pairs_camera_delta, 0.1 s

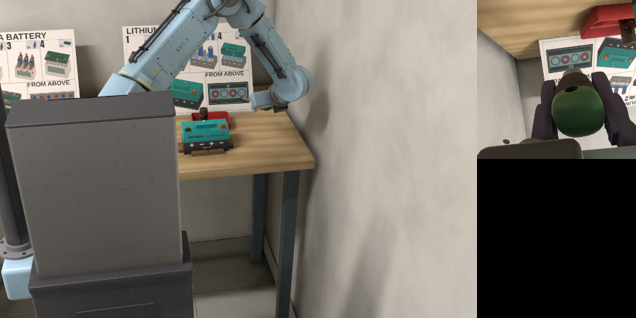R 86 -161 1668, -30 19 93, -92 20 -34, 31. Camera 835, 1 -86 -50

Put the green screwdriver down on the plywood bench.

position x=+11 y=+48 z=+33 rotation rx=+9.1 ry=-1.5 rz=+4.1 grip=-13
